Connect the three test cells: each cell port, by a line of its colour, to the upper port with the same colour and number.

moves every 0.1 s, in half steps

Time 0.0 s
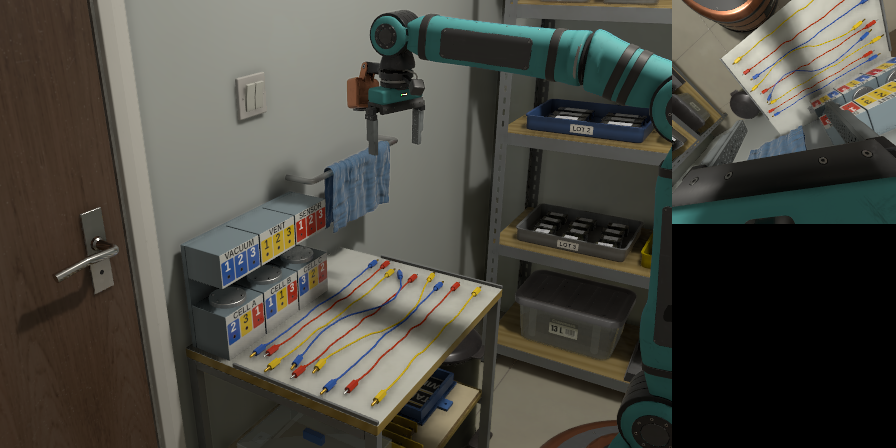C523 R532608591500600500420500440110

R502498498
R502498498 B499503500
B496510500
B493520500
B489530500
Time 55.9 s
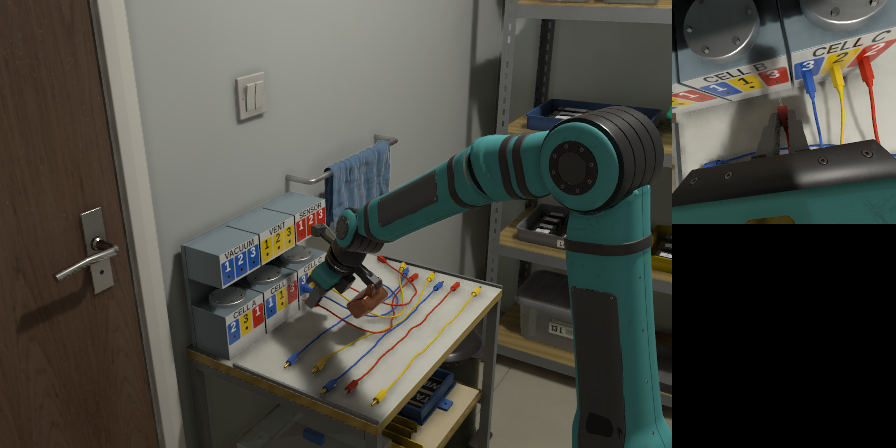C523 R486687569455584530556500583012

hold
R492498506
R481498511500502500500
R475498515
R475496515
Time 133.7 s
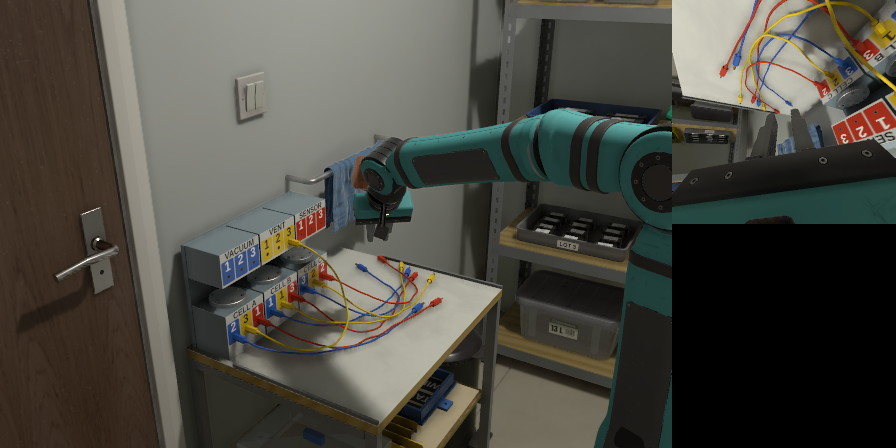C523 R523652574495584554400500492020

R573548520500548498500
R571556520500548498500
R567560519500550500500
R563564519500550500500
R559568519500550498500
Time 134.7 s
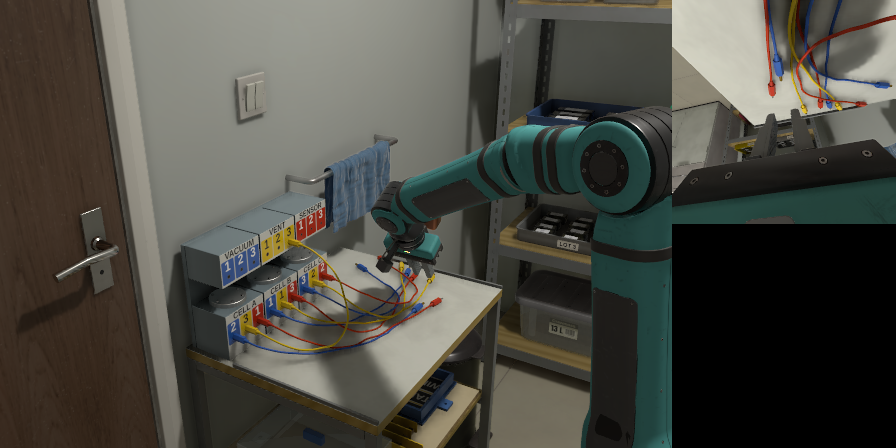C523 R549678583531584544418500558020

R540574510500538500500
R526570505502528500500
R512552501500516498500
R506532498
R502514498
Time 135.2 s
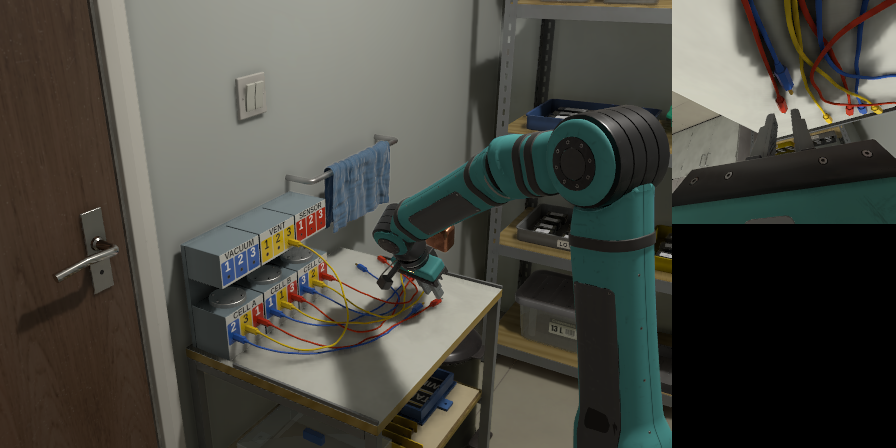C523 R554691584540584537431500572020

R500506498
hold
hold
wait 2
R500500498
R502504498
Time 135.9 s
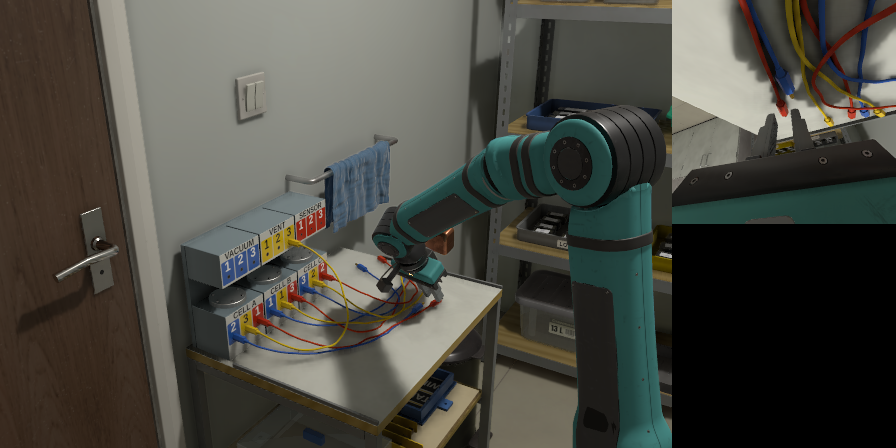C523 R554692584540584537431501572020

R502508498
R502510498
R500510498502502500500
R500510498
R500510498
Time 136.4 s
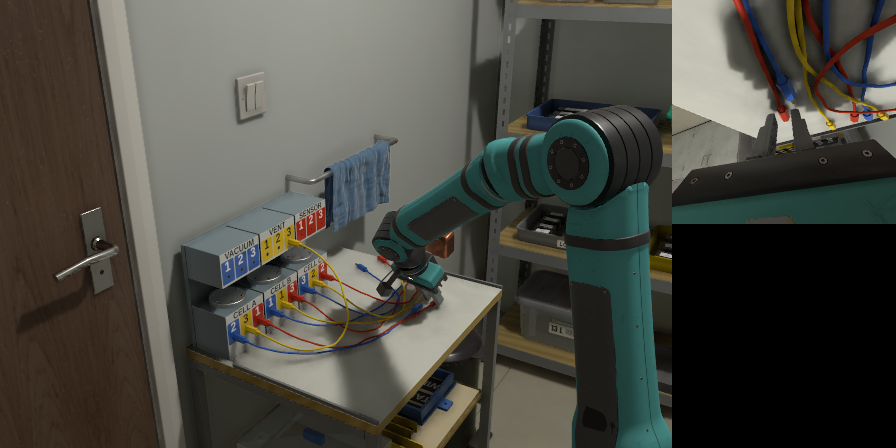C523 R554695584540584537432500573020

R502510500
R502508500
hold
hold
hold
R500498498500500502480
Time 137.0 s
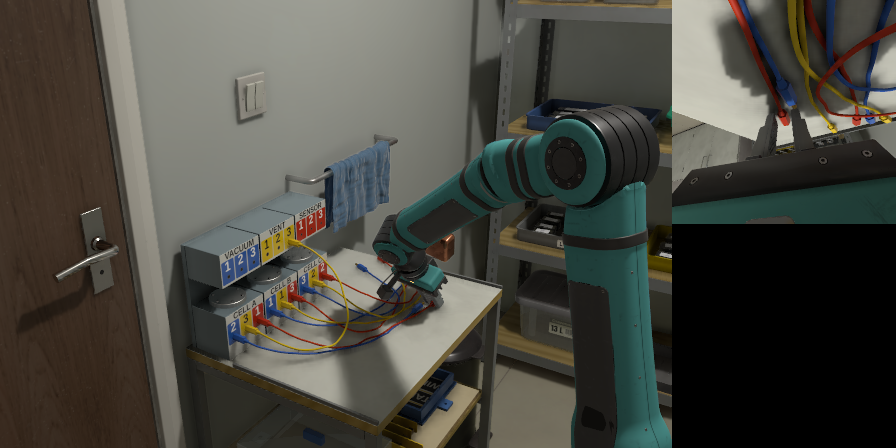C523 R555697584540584537432500573020

hold
hold
R500498498500500500500
R500496498
R500484498500492500500
R498466500500484500500
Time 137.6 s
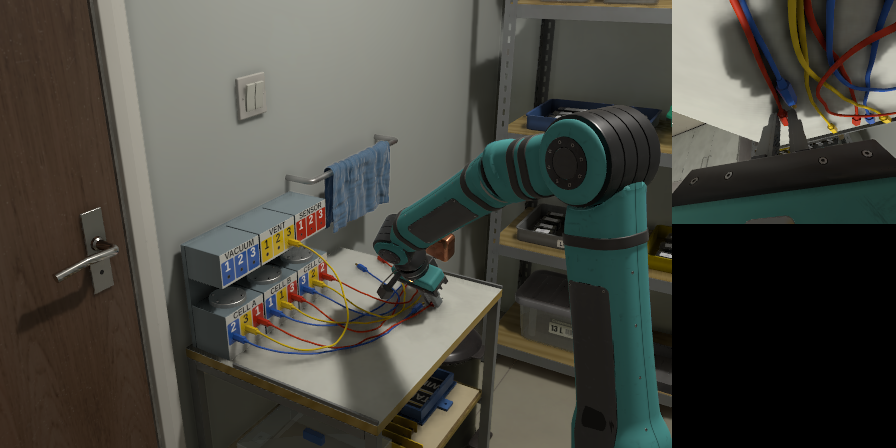C523 R554697584540584537432500573012

R498444500500472500500
R494430502500464500500
R488422499500458500500
R480420497502454500500
R470422494502452500500
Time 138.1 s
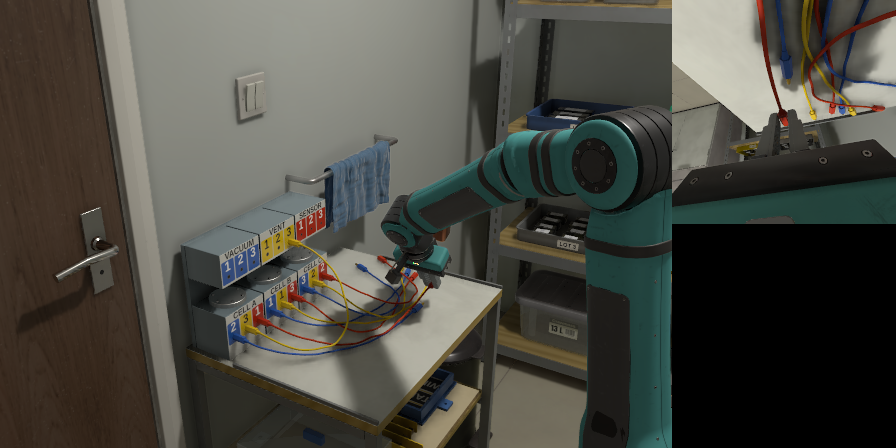C523 R553683585529584546415500553012

R462428492502452500500
R456432490500452500500
R453436488500450502500
R451436487500450502500
R451436487502450502500
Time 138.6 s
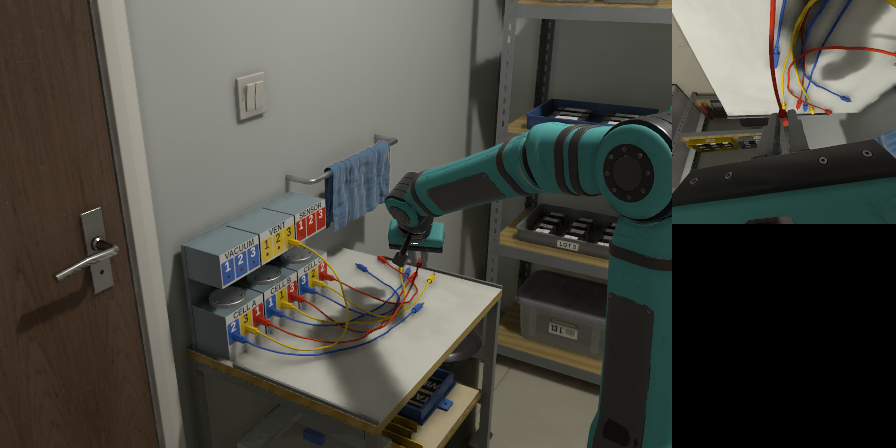C523 R544670583512584553402500521012

R451436487502452502500
R451436485502452500500
R451438483500450500500
R447442483500450500500
R445448481500450502500
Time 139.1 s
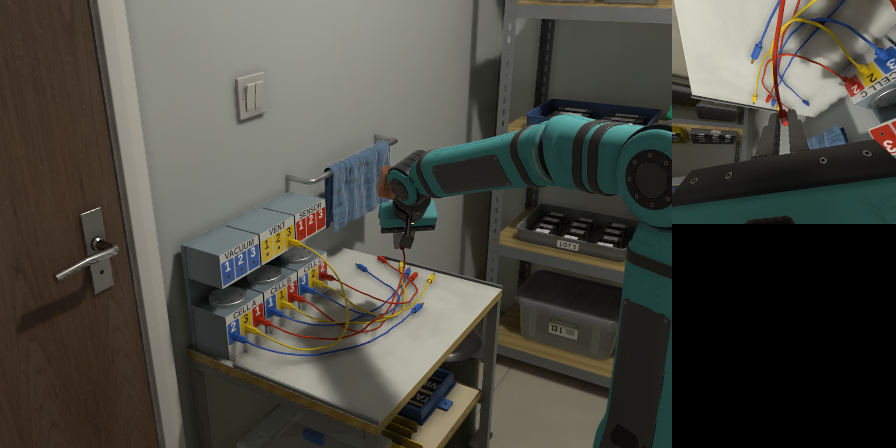C523 R534658580493584554401500487012

R441456481500450502500
R439464479500450502500
R435470479500450500500
R431480474500452500500
R427486474500452502500
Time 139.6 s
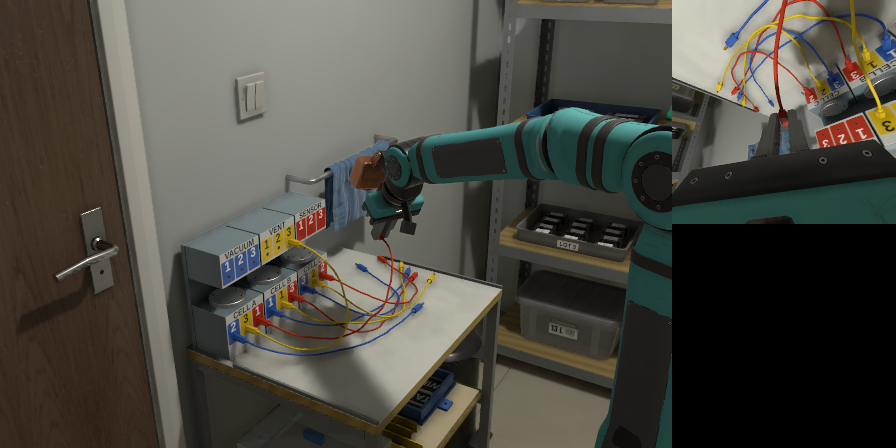C523 R521651576475584548411500454012

R423492472500450502500
R423496474500450502500
R419502482500450502500
R416506494500452500500
R421510510500460500500
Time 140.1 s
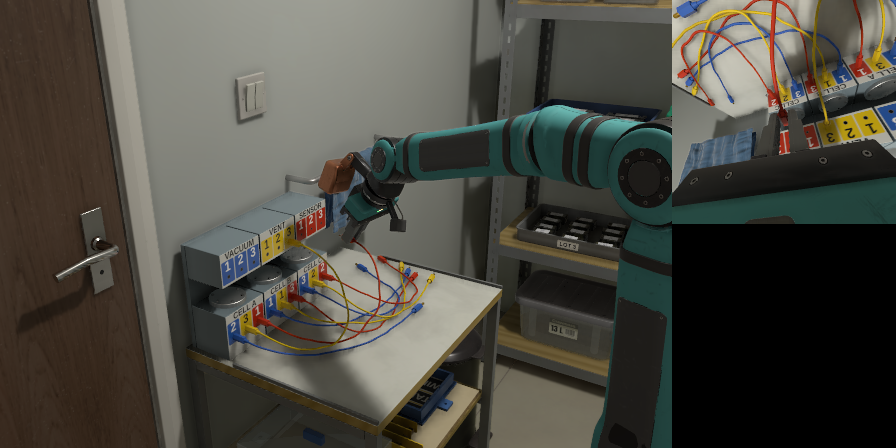C523 R505651572460584537433500426012

R431514523500468502500
R451512522500480502500
R471506515
R488500505
R496498502
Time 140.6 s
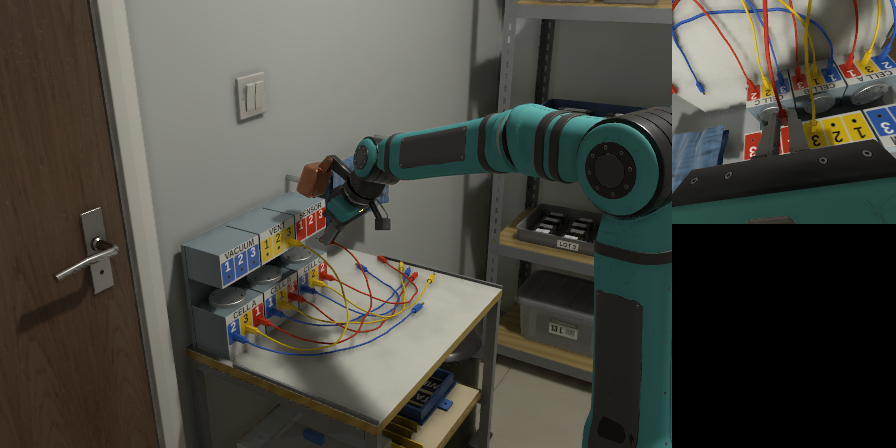C523 R495653576454584531444500417012

hold
hold
R500498500
hold
hold
R488498507500502500500
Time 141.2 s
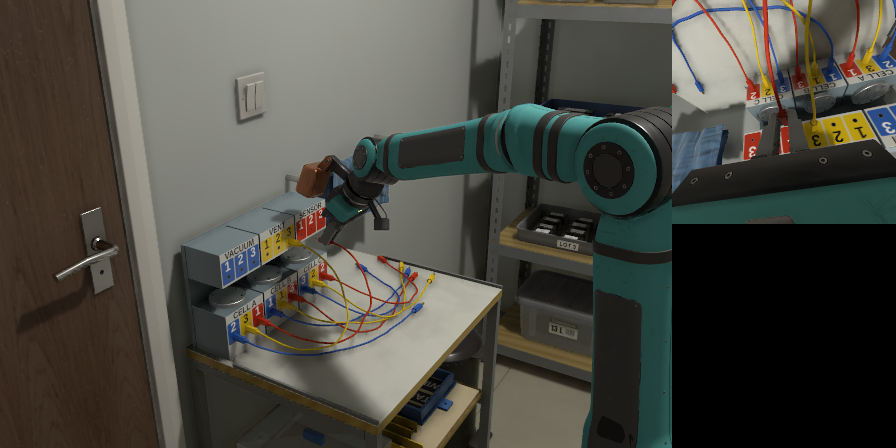C523 R494653576454583531444500417012

R475498517500504500500
R467498522
R467500522
R471498519
R475498515
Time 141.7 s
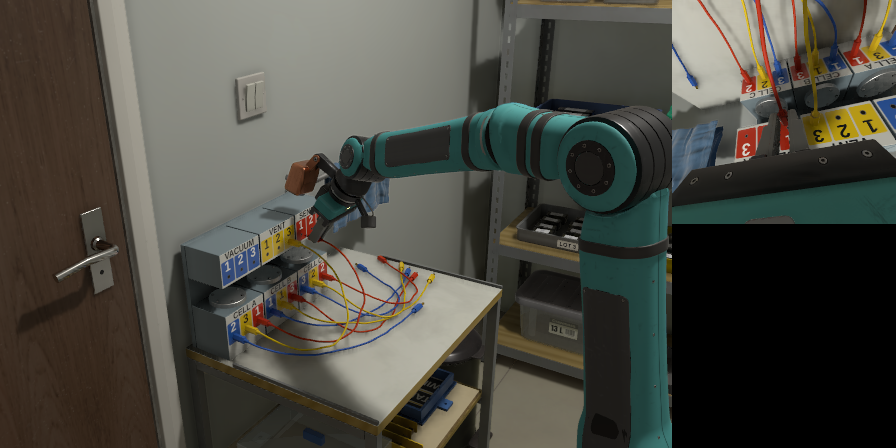C523 R488653580455584531443500418012

R481496511
R484496509
R490496507
R494498504
hold
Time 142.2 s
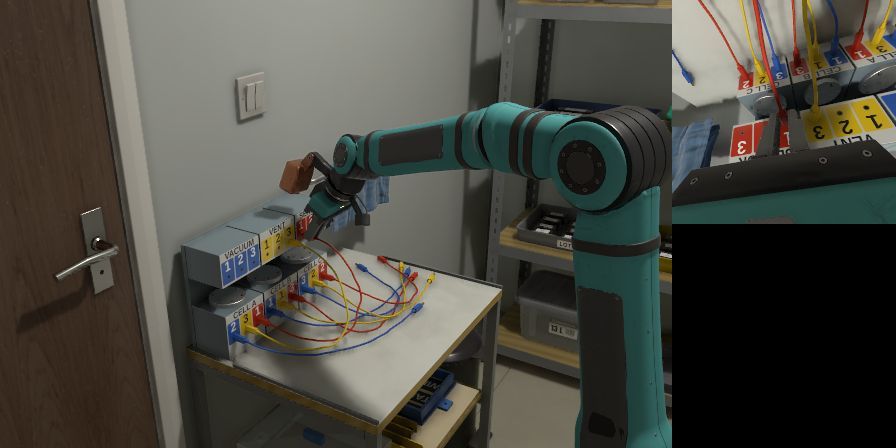C523 R486653582455584531443500418012

hold
R490498505
R484498509
R479498513
R477498515
hold
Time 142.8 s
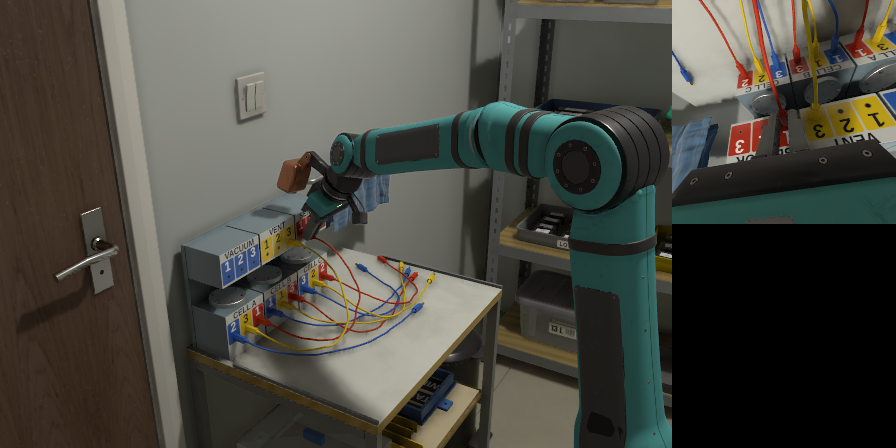C523 R484653583456585530443500418012

hold
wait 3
R492498504
R498498500
R502498496
R504498494
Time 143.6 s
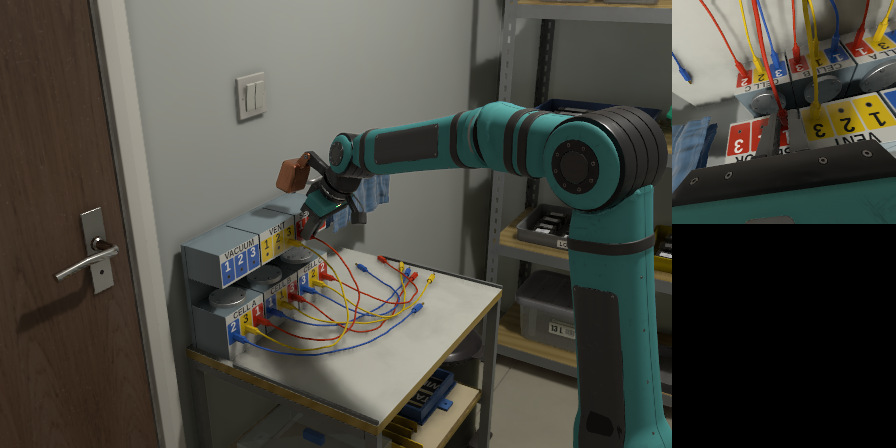C523 R484653583456584531443500418012

R504498494
R504498494
hold
hold
R504494494500500500510
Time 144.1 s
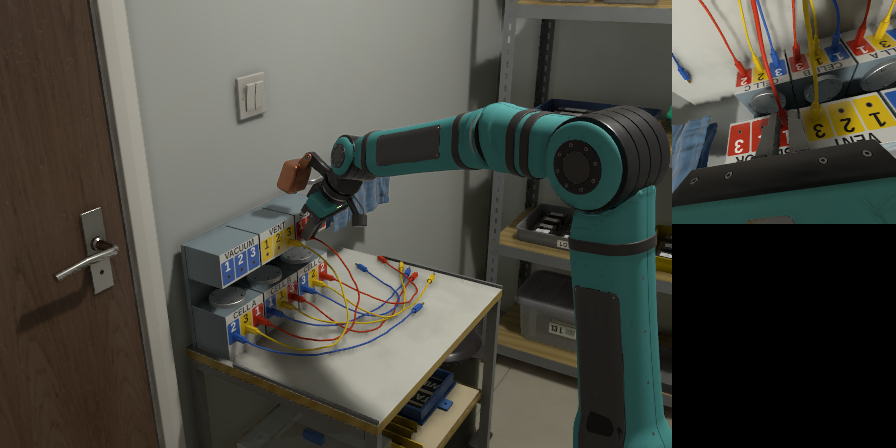C523 R484653583455583532443500418012

R506490494500500500506
R506482494
R504478496
R506474494498502498500
R514468491500504500500
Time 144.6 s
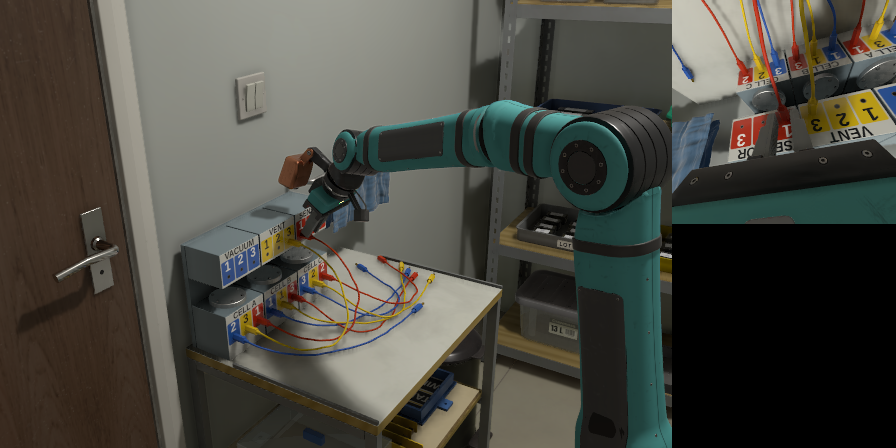C523 R485650582455584532442500418018

R531466482500506500500
R549466474500510500500
R572474494500514500500
R587484522500518500500
R591500561500520500500
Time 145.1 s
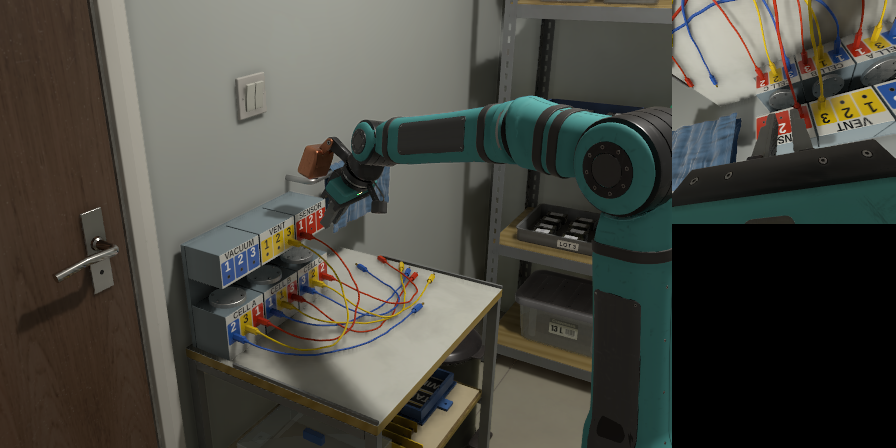C523 R498645582458583536435500424018

R586512586500520500500
R579522602500520498500
R575532608500520498500
R569544610500520498500
R565554607500520500500
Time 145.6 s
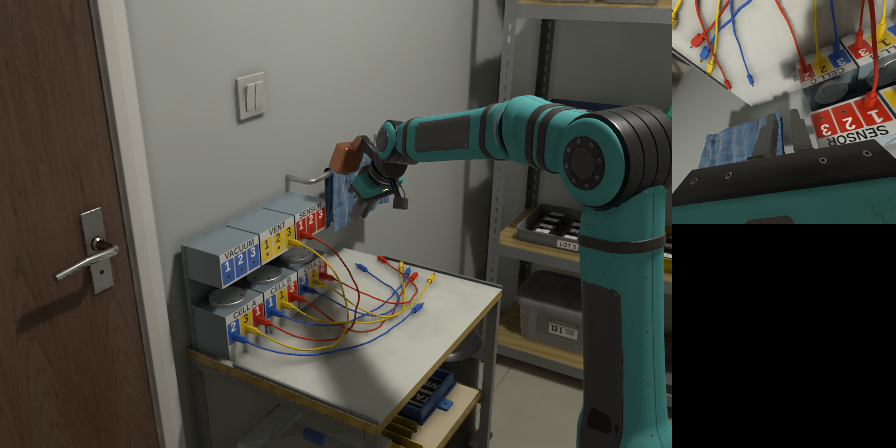C523 R513651603463584540425500433018

R555566605500520500500
R549576601500520500500
R541584596502520498500
R537588594502520498500
R535592592502520498500
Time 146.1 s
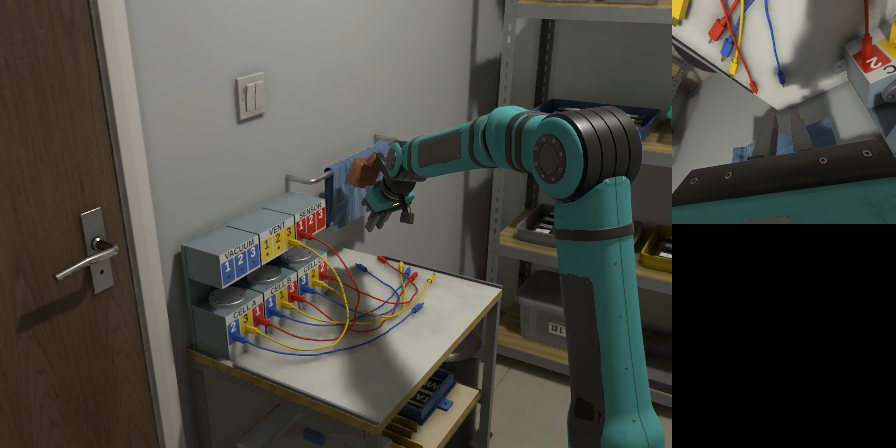C523 R522668624470584545417500445018

R533592592500520500500
R532590586500518500500
R530588580502518500500
R521580555502514500500
R512572531
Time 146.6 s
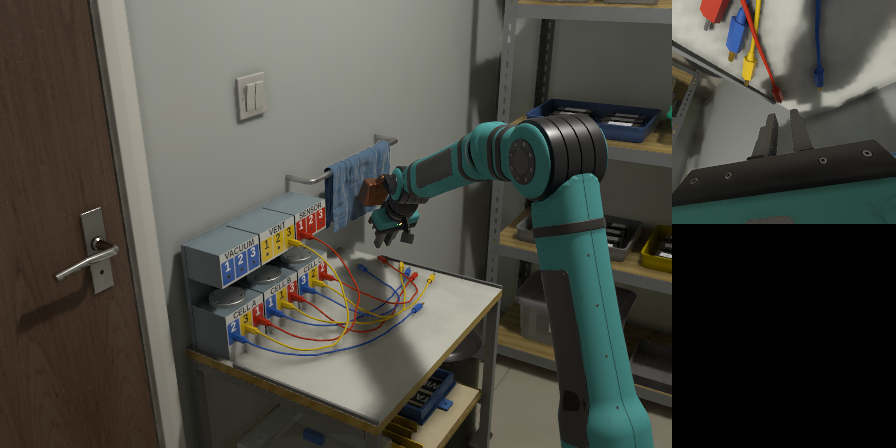C523 R528685639475584548411499454018

R505552510
R502530502
R500514498
R500506498
hold
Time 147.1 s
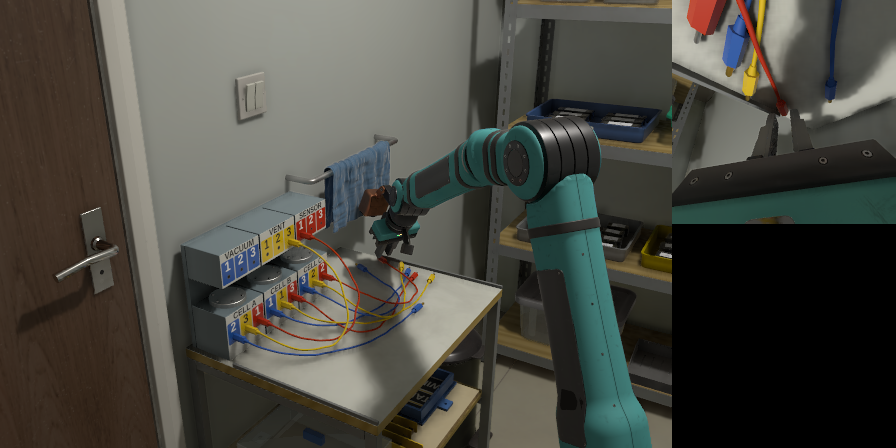C523 R529692641476584549410500456018

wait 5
R498496496
hold
hold
hold
hold
R498498500
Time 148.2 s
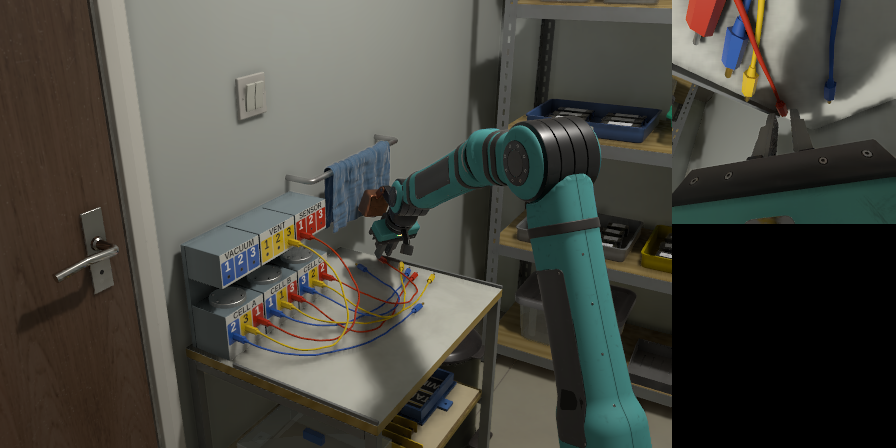C523 R528693640476584549410500456018

R496498502
R496502502
R498506502
R500510500
R500512498
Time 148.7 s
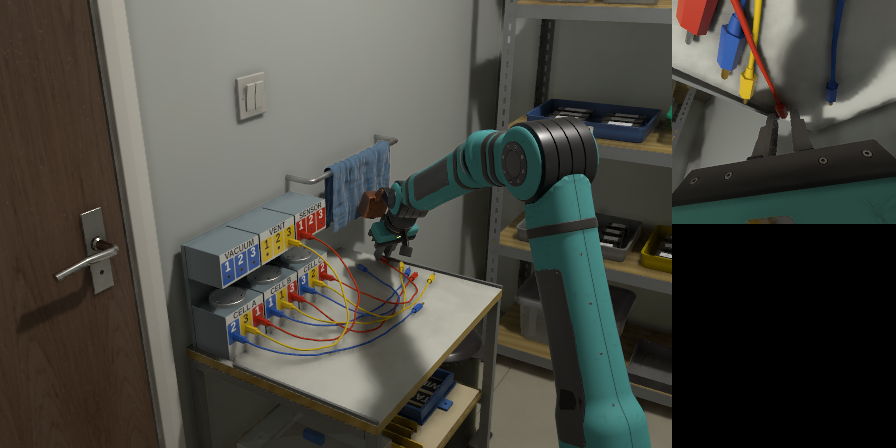C523 R528694641476584549410500456018

R500512498
R500512498
R500508498
R500504498
hold
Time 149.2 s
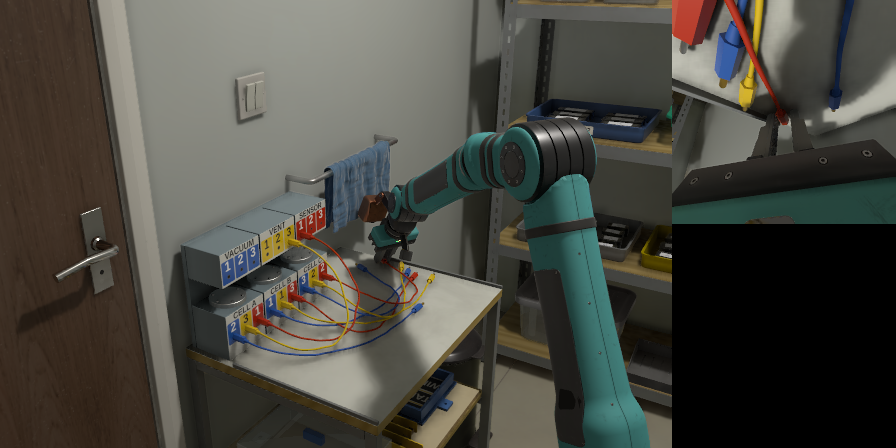C523 R528697641476584549410500456018

hold
hold
R500498498500500500482
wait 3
R498488498
R498474498500498498500
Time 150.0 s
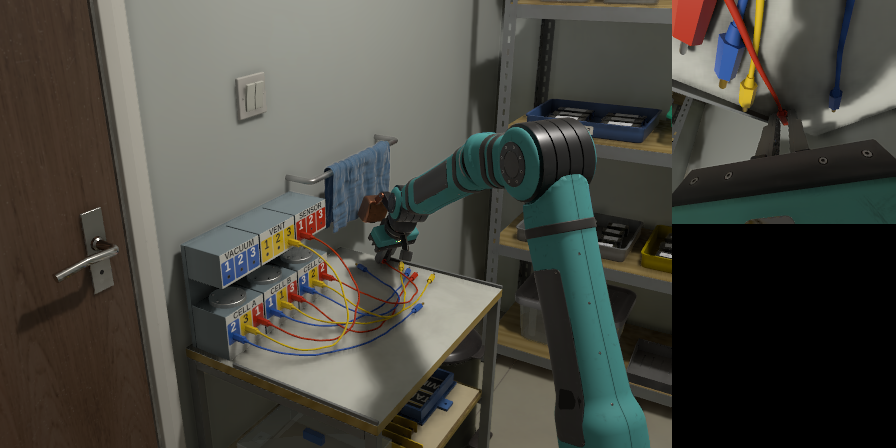C523 R528697641476584549410500456012

R498454496500496498500
R500436496500492500500
R501420484500490500500
R504404464500486500500
R507400438500484500500
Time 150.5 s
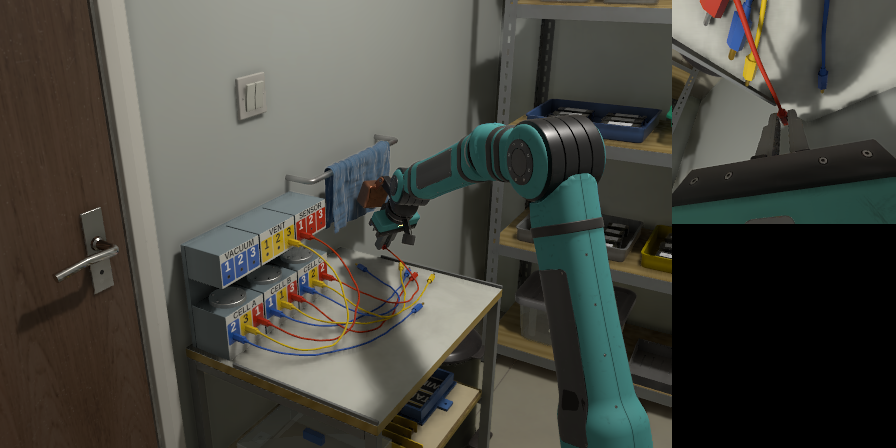C523 R528685639474584547413500451012

R510402414502482500500
R513410399500480500500
R513414393500480500500
R514416389498480500500
R512416388498480500500
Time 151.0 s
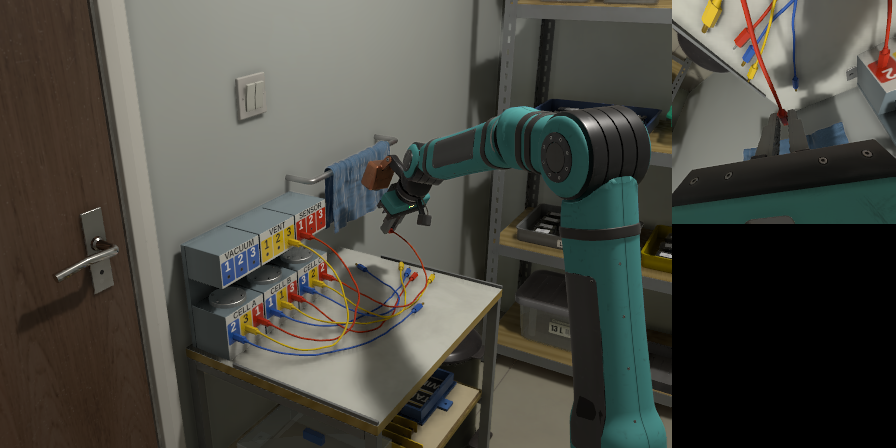C523 R530666620468584544420500440012

R504420386500478500500
R492424383500478500500
R472438384500476500500
R448452385498476500500
R425468392498478502500
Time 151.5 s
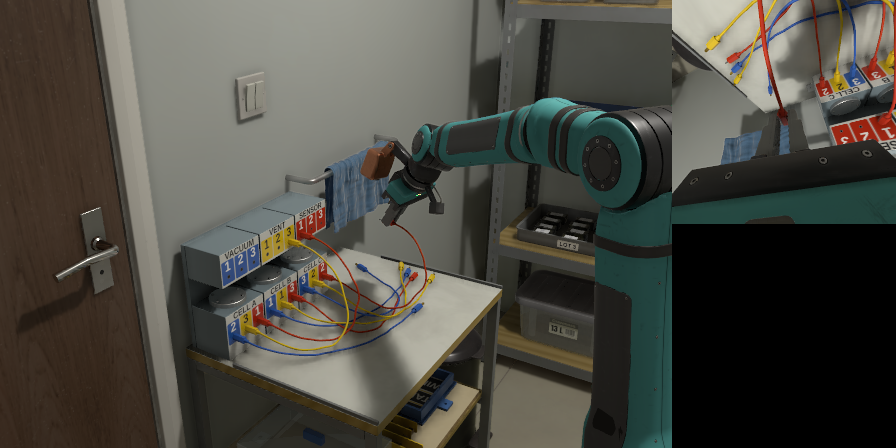C523 R528652597461584538431501428012

R409482397498478502500
R400492413500480502500
R395502435500480500500
R402508465500484500500
R414514498500488500500
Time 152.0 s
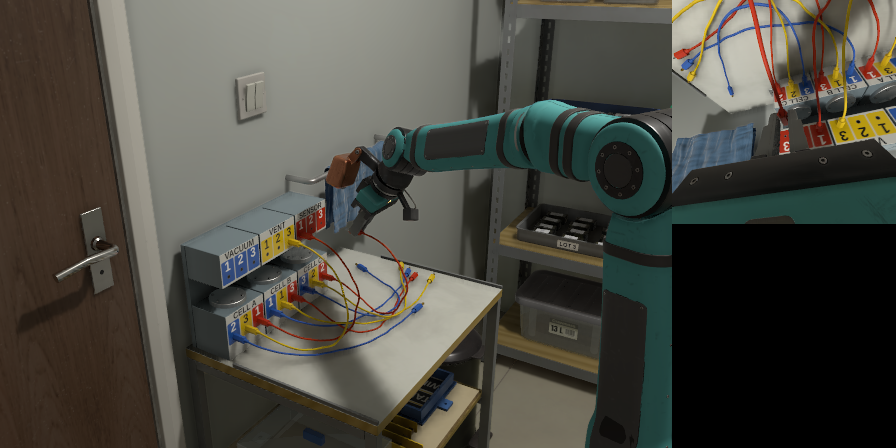C523 R508651581456584532441501419012

R437514515
R461510518500496502500
R479502511
R490498503
hold
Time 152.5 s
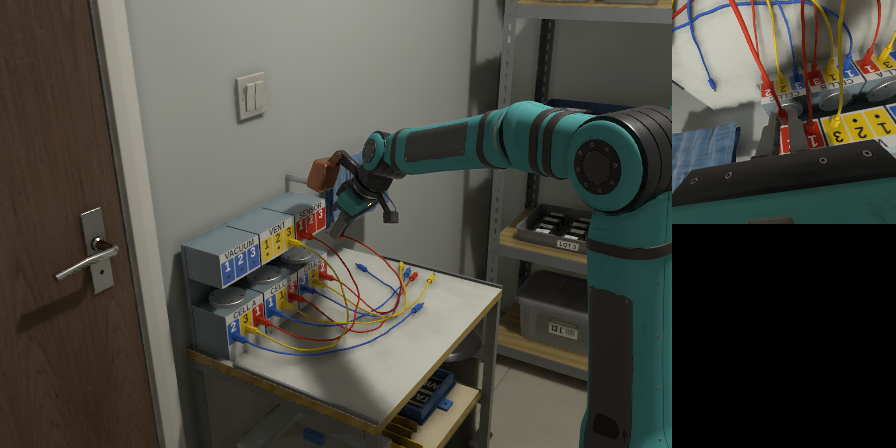C523 R499653584455584530444500417012

hold
hold
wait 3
R502498500
hold
hold
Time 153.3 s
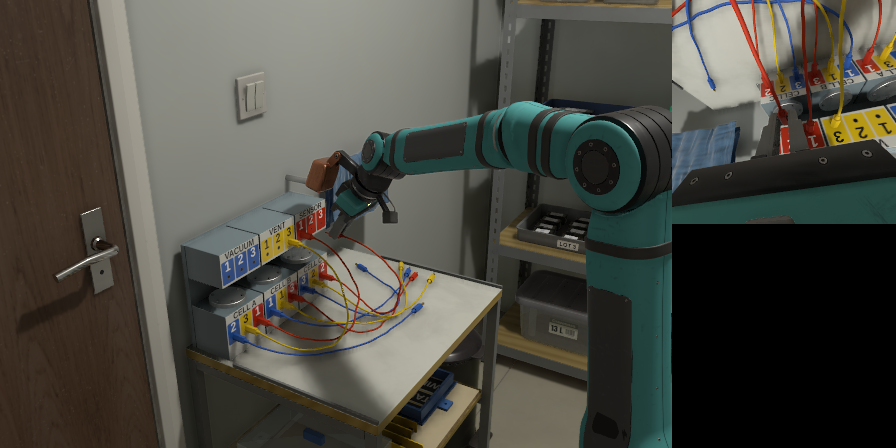C523 R499653584455584530444500417012

hold
hold
R488498507500502500500
R475498517502504502500
R467500522
R469498520
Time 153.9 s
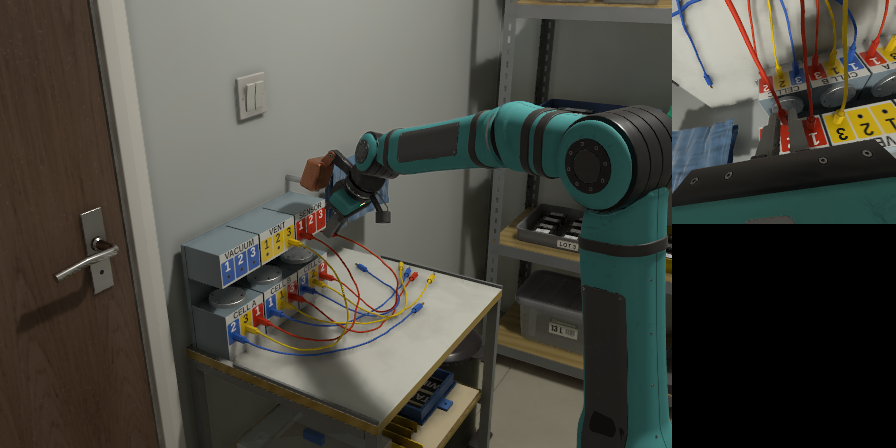C523 R495653587455583532443500418012

R473498517500502500500
R477496515
R481498513
R483496511
hold
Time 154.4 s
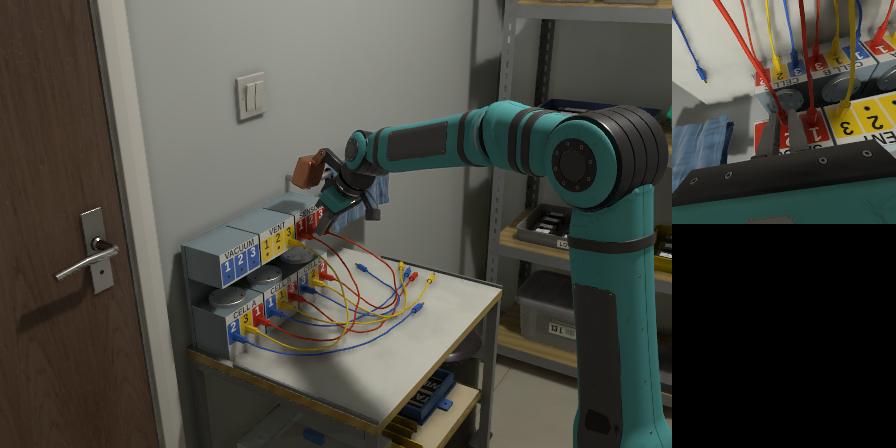C523 R491653590455584532442500418012

hold
hold
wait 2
R490500505
R483500511
R479500513
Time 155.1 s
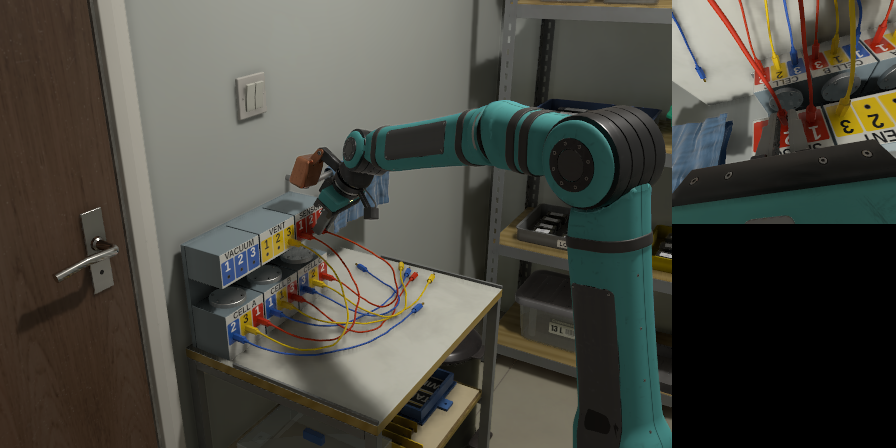C523 R490653590456584531442500418012

R477500515
R479500513
hold
R481500513
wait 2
R479502515508502508500
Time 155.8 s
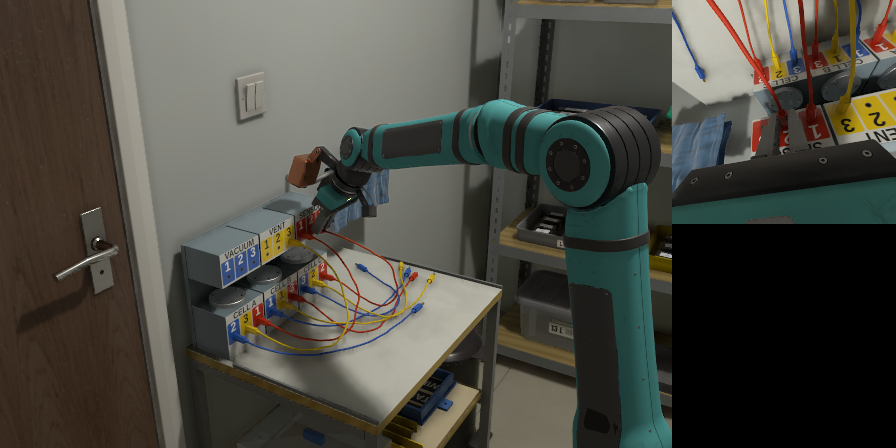C523 R490653590457585530443500418012

R475502517509502510500
hold
hold
hold
hold
